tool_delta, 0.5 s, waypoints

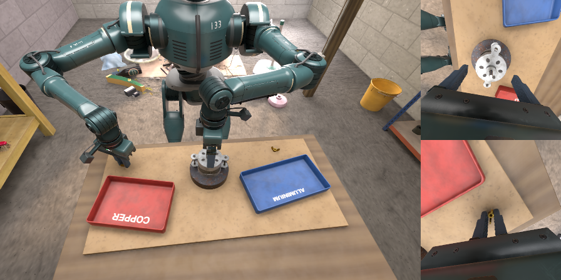R -280 605 387, 0 100 0, -94 0 33, 14. L 20 488 367, -1 100 0, -3 0 -100, 97. Base. Camera 633, 3 77 64, 100 -4 0

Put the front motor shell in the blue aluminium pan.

R500500492500500500510 L500500508499500499500
